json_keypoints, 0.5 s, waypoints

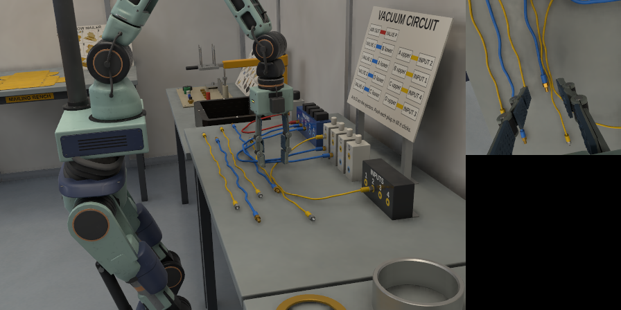R 410 -152 92, 0 0 -100, 100 9 0, 49. Base. Camera 92 -1393 564, 16 93 -34, 98 -19 -5
{"arm": {"points": [410.2, -152.2, 211.6, 375.7, -155.2, 91.6, 444.9, -148.8, 91.6]}, "base": [0.0, 0.0, 0.000]}

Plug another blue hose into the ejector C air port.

{"arm": {"points": [410.6, -148.5, 176.8, 389.6, -149.9, 56.7, 431.9, -146.6, 56.8]}, "base": [0.2, 0.0, 0.000]}
